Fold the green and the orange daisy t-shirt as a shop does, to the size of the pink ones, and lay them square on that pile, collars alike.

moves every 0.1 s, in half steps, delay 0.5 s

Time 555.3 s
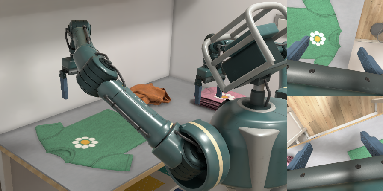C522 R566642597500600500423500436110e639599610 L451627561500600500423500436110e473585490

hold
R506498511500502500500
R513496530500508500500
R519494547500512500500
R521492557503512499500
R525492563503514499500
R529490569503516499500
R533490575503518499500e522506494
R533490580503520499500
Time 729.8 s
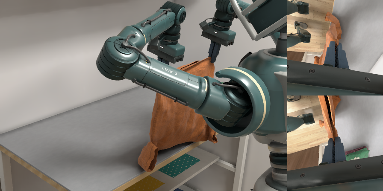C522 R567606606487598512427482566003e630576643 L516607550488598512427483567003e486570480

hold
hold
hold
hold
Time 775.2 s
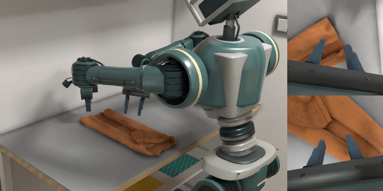C522 R494672627485598489401485497046e565606672 L446677650503596528489472595045e456608562

R471508542489532500500e501510498 L501504498498472484503
R471510542489532500500 L499506497501470483500
R469508541487532499503 L500506496499470482500
R470506539487532501500 L497502497498470484500
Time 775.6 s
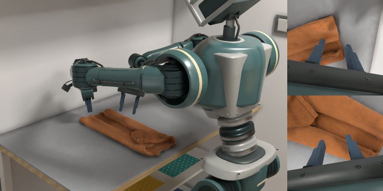C522 R488674635483597484403486519046e566609673 L446678649508596529468475591045e456609562

R472508540487534501500 L499504497498470484500
R471508542487534499500 L499506497498470484500
R472508540489532500500 L497504497498472484500
R473508538489530500500 L499502497500472485500
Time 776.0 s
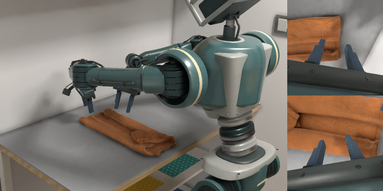C522 R482676644479596480410490543046e565611672 L446679649512595530446481582045e455610561

R473508536489528500500 L501502498499474487500
R474506535489526500500 L500504500499476487500
R475506533491526500500 L498504499499476487500
R478506532491524500500 L499504497498478488500
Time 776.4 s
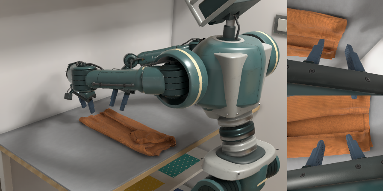C522 R476677653474593476424496565049e564614670 L446680648517593532427490568048e455612560

R479506528491522500500 L499502497498480490500
R483504525494520499500 L498502499500484491500
R485504520496516500500 L498502499500486491500
R491502511497510501500
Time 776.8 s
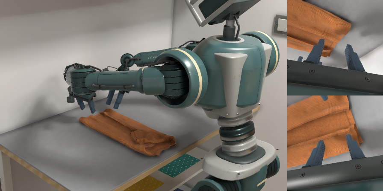C522 R470679661469591474439502579049e560616667 L445680648520591535415499552048e455613558

R498502506
L502500501500500500500
hold
R500502500 L500502500e499494502
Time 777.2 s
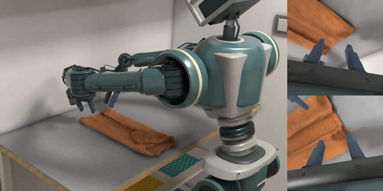C522 R465680667465590474453508588049e556618663 L445681647522590538408506539048e454615557

R500512509 L492512499
R502524516 L485522500
R502534516 L487532501
R500536509 L491536500
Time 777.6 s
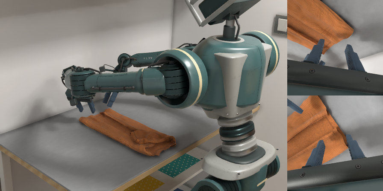C522 R464680668463589474457509590049e555618662 L445681647523590538407509535048e454615557

R500532504 L496534500
R499528502501500498500 L498528499
R500522500 L500520500
R501514498 L500514500
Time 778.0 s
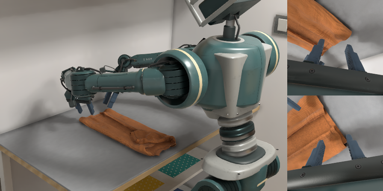C522 R465683670463589474457509590049e554619661 L443683647523590538407509535048e455616558

R500508500 L500508500
L500504500500500500503
hold
hold
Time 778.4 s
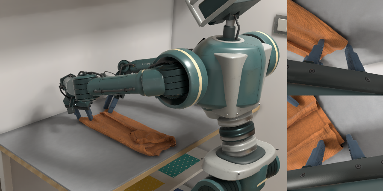C522 R465690672464589474457509590049e550622654 L442690647523590538407509535048e457620560

hold
hold
R501508498500500500494 L502504501500500500492
R502508494500500500487 L504504500500500500485
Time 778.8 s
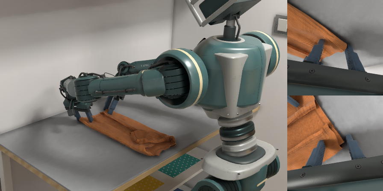C522 R465691671464590474457509590048e549622652 L442692647523590538407508535048e457621560

R504506491 L507504499
R507506490498500499488 L508502497498500499490
R506506492 L506502496
R505506493500500500493 L506502496500500500490
R504506491 L508502497
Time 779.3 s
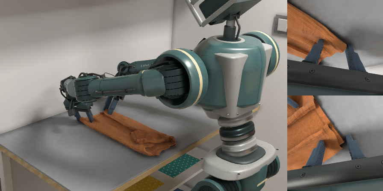C522 R465691671464590475457508590049e549623653 L442692647522590538407508535050e457621560

R505508493500500500492 L506504496500500500492
R504508491 L506504496
R505508493500500500493 L505504498500500500493
R506508492501500498493 L508504497500500500493
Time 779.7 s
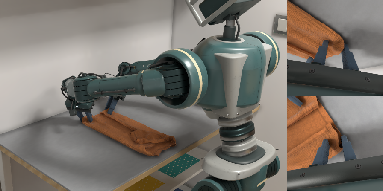C522 R465691670463589474457508590028e553623657 L444692646523590538407509535031e457620559

R505508493501500498500 L506504496
hold
hold
hold
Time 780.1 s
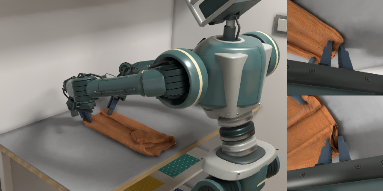C522 R466691668463589474457508590014e555624660 L446692646523590538407509535014e456620557

R503508497
hold
hold
hold
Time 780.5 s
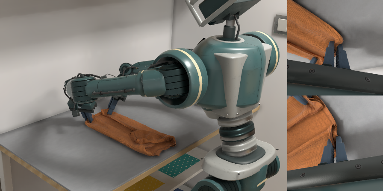C522 R466691667463589474457508590006e556624661 L447692645522589539407508535006e455620556

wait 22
R507488494501496498500 L504486495499504502500e493482495
R511466490503492499500 L508464491498508504500
R515448485504486500500 L514448487500512504495
R520442480506482501500 L520444480498516506500
R523442477507482499500 L520442478498520506500
R526444476505482498500 L523444477498520506500
R527452473505482498500 L526452474498518506500
R528462471504484500500 L528462471498516504500
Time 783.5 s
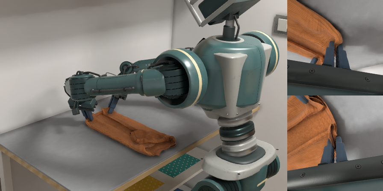C522 R468688666464590474455508589006e559622664 L448688644522590538408507538006e454617555

R529468469503484499500 L529468469500516504500e491476474
R531468470503484499500 L529468469500516504500
R531468470504484500500 L531466470498516504500
R531468470504484500500 L531470470498516504500
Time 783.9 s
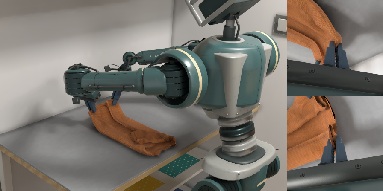C522 R472675661468591474443504582006e564615670 L452676640523591534413504549004e451610549

R532476466503486499500 L531476468499514502500
R536484463501488498500 L536486463497512501500
R538488462501488498500 L538488462497512501500
R537490464501490498500 L535490465497512501500e498488475
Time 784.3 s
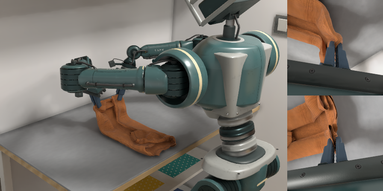C522 R479668655472592473434501575006e569610674 L458668634523592531420501559004e449605543

R523494477501494498500 L522494479
L508498492500504500500
R500502500
hold
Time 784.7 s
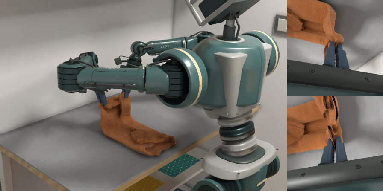C522 R486662647475593473426499568006e573607677 L466663626525593527426500567004e448602537

hold
B495500500
B482499500
B466498499
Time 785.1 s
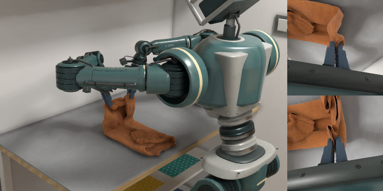C522 R491661643477593473423500564006e575605678 L470661621525593525430500571004e448601534

B456498498
B456498498
B466498499
B482499500
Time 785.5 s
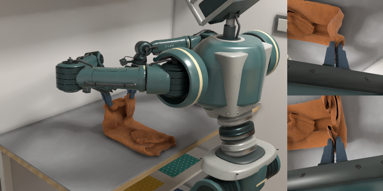C522 R492661642477593473423500564006e576606678 L471662621526593525430500572004e449601533

hold
hold
hold
hold
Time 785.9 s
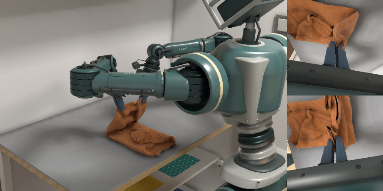C522 R505661629477593473423500564006e588606667 L485661609525593525430499572004e460601523

hold
hold
R518504477500494500500 L520506480500504500500
R539508456501488498500 L538510458497508501500
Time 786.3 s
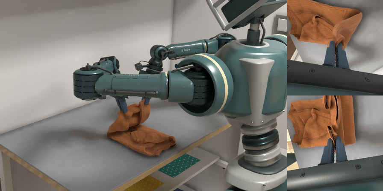C522 R507661628477593473424500564006e592606663 L486662607526593525430500572004e464601519

R548512449501488498500 L547512446497512501500
R548514449501488498500 L546514448497512501500
R548524449501488498500 L545526452499512502500
R547534451500488500500 L545534452500512500500
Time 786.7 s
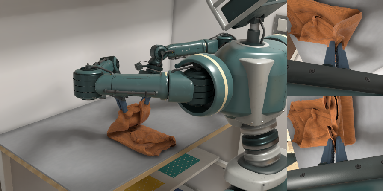C522 R507661628477593473423500564006e592606664 L487661607526593525431500572004e464601520

R546540450500488500500 L545540452498512499500e501508477
R545540452500488500500 L542540453498512499500
R537538459500492500500 L536538463500510500500
R530538471498494499500 L528538471500506500500
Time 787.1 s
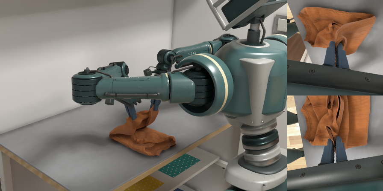C522 R517664616480594472417500556006e595606665 L496665596526594522436500577004e464602513

R524536475498494499500 L523536477500506500500
R522536479 L520536478
R517534481500498500500 L517536481
R513530486 L511532485500502500500
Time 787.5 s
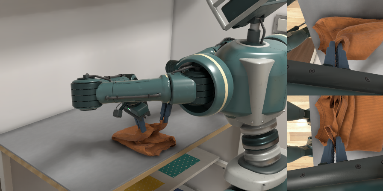C522 R527672606483594470413500549006e597610665 L506673586528594519443500582004e464604508

R508518492 L505518493
L501506498
hold
hold
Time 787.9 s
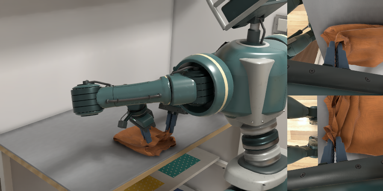C522 R532680601484594469412500547006e598615665 L511681581529594518446500584004e465608506

hold
hold
hold
hold
hold
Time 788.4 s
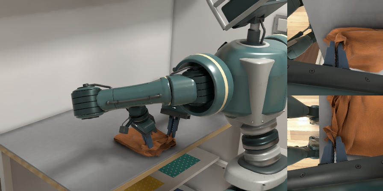C522 R533684600484594469411500547006e598618664 L512684579529594518447500585004e465610505

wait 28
R505502498500502500512 L504500495500498500514
R511502496500504500524 L507502490500496500526
R513502495499506497500 L509502489497492497500
R511500494497508492521 L509500489493490495525
R512500492495510491500e499494502 L511498490493490495500
R514500488495512491500e499496502 L513500486493488495500
R519500482498514495500 L518502484495486496500
R521502476498514499500 L523504482498486499500
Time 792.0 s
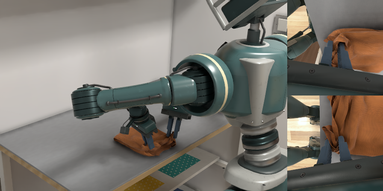C522 R534684599484594470412500548021e599618664 L512685578529594519445500584017e465610504

R524504475500512500500 L527504479500488500500e502500490
R524502475500510500500 L527502477500490500500
R520496478500508500500 L524496480500494500500
R518490484 L521490483500496500500
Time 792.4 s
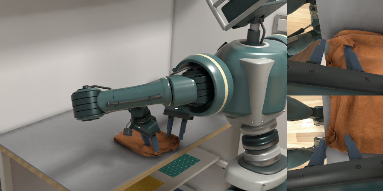C522 R537684597486594468416506554042e599617664 L515685576531594517439506579042e465611503

R514472488500502500500 L514472488
R507458494 L507458494
R501470498 L501470498
R500490500 L500490500
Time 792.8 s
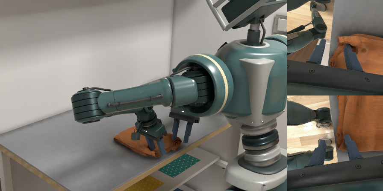C522 R542684592484594469422507562042e600619664 L520685571529594519432507573042e466611501

hold
hold
hold
hold
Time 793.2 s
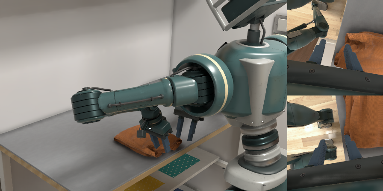C522 R545679590483594469423507564042e600618665 L523680569529594520430507571042e466610498

R497500501 L499500502
hold
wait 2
R483486514501500498503 L484486517498500499500
R467472531499500497504 L469472532496500498504
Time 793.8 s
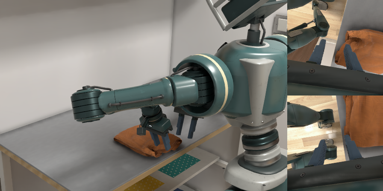C522 R545678590483594469423507563042e600617665 L523678569529594520430507571042e466609498

R459466539499500497500 L461466540496500498500
R460468537500500496500 L462466538496500498506
R460466537 L463466536
R461470535499500497503 L464468537498500499500
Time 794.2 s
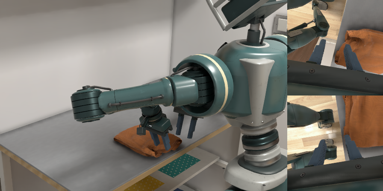C522 R544677590483594469423507563042e600617665 L523678569529594519430507571042e466609498

R463484536501502494500 L464482537496500498500e495486526
R463498536503502493500 L464498537497498497500e496492524
R460508542504502491500 L458508541498498495500
R454510546505502489500 L453508547498498495503
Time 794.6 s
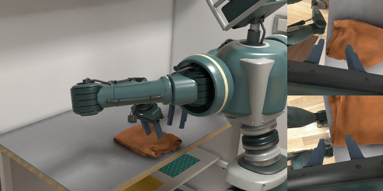C522 R536670598486594469423510563046e599612666 L515671577530594517430510571048e465606502

R449510552506504487500 L449508552496498494500
R446508553506504485504 L446510553496500494500
R447508551506504487500 L447510551498500495500
R451510548507504490504 L451508548498498495503
